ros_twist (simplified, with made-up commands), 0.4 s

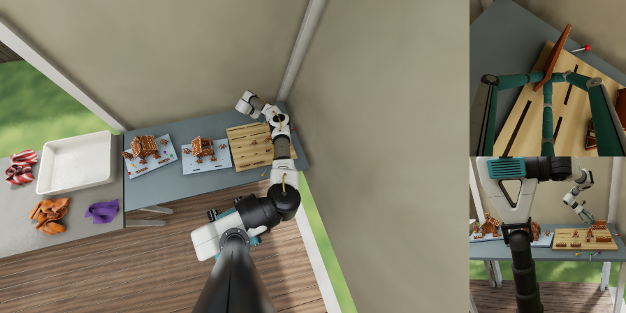R 603 -554 69, -12 -70 -71, -98 17 0, 2, tips 0 -13 199, 5 2 199, -4 2 199. Base. Camera 29 -32 1186, 33 -14 -93, -40 -92 0

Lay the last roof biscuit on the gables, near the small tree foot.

twist: {linear: {x: -0.001, y: 0.000, z: 0.041}, angular: {x: 0.00, y: 0.00, z: 0.00}}
gripper: {position: 0.050}
thumb: {thumb_x: 0.000, thumb_y: 0.040, thumb_z: -0.020}
index: {index_x: -0.042, index_y: -0.027, index_z: -0.034}
middle: {middle_x: 0.044, middle_y: -0.024, middle_z: -0.035}
cmd_vel: {linear: {x: 0.000, y: 0.000}, angular: {z: 0.000}}
